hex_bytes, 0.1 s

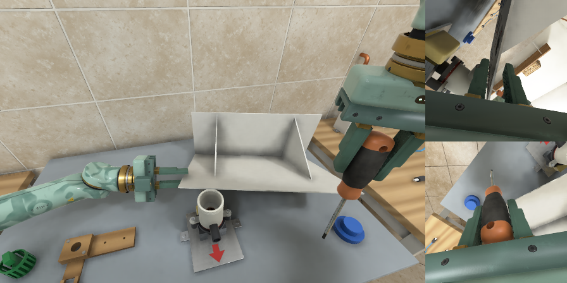R 198 177 169, 0 100 0, -94 0 33, 33. L -77 374 315, 99 9 12, 3 -88 47, 22. Base. Head 8 39. Camera 487, 0 63 78, 100 0 0

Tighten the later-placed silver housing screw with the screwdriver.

800800800800800800FFF80380186C800800800CD5800800800800800
